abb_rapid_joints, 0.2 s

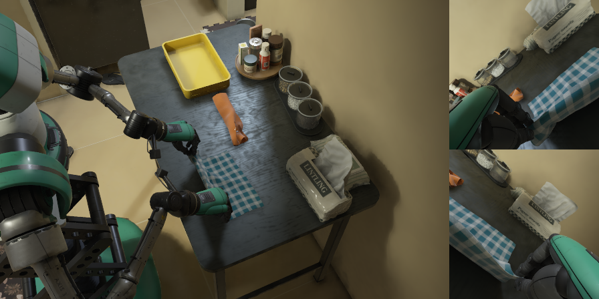R joints 13 60 -29 131 17 -62 51, 458 -210 88, 18 0 -98, 98 9 18, 0, tips 15 41 125, 20 53 126, 5 44 124, -12 47 121, -28 49 110. L joints 41 28 -65 120 0 -89 67, 453 19 88, 18 1 -98, -98 1 -18, 0, tips 14 -41 125, 22 -53 126, 4 -52 126, -13 -47 121, -28 -49 109. Torso joints 241. Base. Camera 278 -775 1127, 21 58 -79, 93 -37 -2
T_ROB_R: MoveAbsJ [13.0,59.5,-29.0,130.8,17.3,-62.1,50.8], vmax, fine, tool0;
T_ROB_R: g_MoveTo 0.0;
T_ROB_R: Set_thumb [14.7,40.8,124.6];
T_ROB_R: Set_index [20.4,52.6,126.3];
T_ROB_R: Set_middle [4.7,44.5,124.4];
T_ROB_R: Set_ring [-12.1,47.0,121.4];
T_ROB_R: Set_little [-27.9,49.2,109.5];
T_ROB_L: MoveAbsJ [41.5,28.4,-64.6,120.4,-0.3,-89.3,66.9], vmax, fine, tool0;
T_ROB_L: g_MoveTo 0.0;
T_ROB_L: Set_thumb [14.1,-40.7,125.3];
T_ROB_L: Set_index [21.8,-53.3,126.4];
T_ROB_L: Set_middle [4.4,-52.2,126.5];
T_ROB_L: Set_ring [-13.0,-47.3,121.2];
T_ROB_L: Set_little [-28.0,-49.3,109.3];
Set_torso [241.2];
Set_base [0.0,0.0,0.0];

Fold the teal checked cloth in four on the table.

T_ROB_R: MoveAbsJ [22.6,55.8,-31.8,122.9,28.8,-64.5,40.4], vmax, fine, tool0;
T_ROB_R: Set_thumb [16.8,56.7,118.8];
T_ROB_R: Set_index [20.4,41.6,122.3];
T_ROB_R: Set_middle [4.7,43.2,123.9];
T_ROB_R: Set_little [-27.4,49.9,109.5];
T_ROB_L: MoveAbsJ [42.6,23.9,-61.1,115.1,4.5,-94.2,67.2], vmax, fine, tool0;
T_ROB_L: Set_thumb [16.4,-58.5,119.0];
T_ROB_L: Set_index [20.3,-42.1,122.6];
T_ROB_L: Set_middle [4.2,-46.8,123.7];
T_ROB_L: Set_ring [-12.9,-47.5,121.6];
T_ROB_L: Set_little [-27.9,-49.6,109.3];
Set_base [0.0,-0.2,0.0];
